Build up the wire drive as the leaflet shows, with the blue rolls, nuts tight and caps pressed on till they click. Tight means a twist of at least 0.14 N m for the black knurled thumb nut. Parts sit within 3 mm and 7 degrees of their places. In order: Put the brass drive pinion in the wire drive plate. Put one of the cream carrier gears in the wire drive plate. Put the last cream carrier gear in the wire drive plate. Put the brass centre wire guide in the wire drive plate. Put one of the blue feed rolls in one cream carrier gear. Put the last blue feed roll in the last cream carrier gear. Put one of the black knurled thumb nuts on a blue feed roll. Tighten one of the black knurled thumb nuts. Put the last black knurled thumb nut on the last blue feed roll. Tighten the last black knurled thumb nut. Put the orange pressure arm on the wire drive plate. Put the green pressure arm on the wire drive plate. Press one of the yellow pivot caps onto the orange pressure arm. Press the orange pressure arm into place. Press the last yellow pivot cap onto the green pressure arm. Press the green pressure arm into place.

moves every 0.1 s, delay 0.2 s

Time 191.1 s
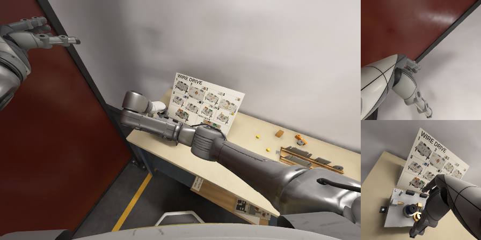C551 R472653376500600500577500564070t509490633i517607636m507547580r489543571e526607310 L421536351551510585585507448104t509510633i525388635m506387635r489387631e350569258

R556494482498492499500t500499500i500502500e575487524
R559497481498492498500i500501500e575482520
R560499481497492498500t500498499e568490507
R559499482497492498500e562498495
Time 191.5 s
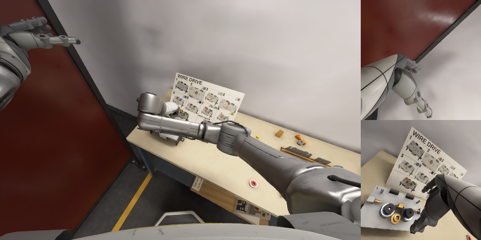C551 R489650370501600500569499572064t510496634i516607636m507547580r489543571e552608317 L421536351551510585585507448104t509510633i525388635m506387635r489387631e350569258

R558500484497493498500e560498490
R559500485498493498500e560494487
R560501485498492498500e560491484
R560501486498492498500e559488481
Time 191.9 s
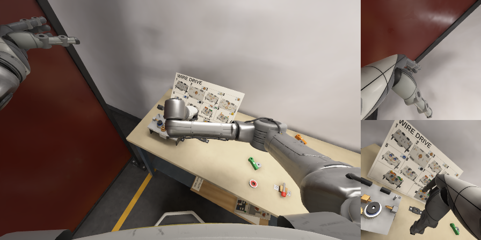C551 R512649363504600498561499580067t509495634i517608636m507547580r489543571e579605316 L421536351551510585585507448104t509510633i525388635m506387635r489387631e349569258

R559501487498492498500e557485478
R559501487499492498500e556482474
R559502487499492498500e555477472
R559502488499493498500
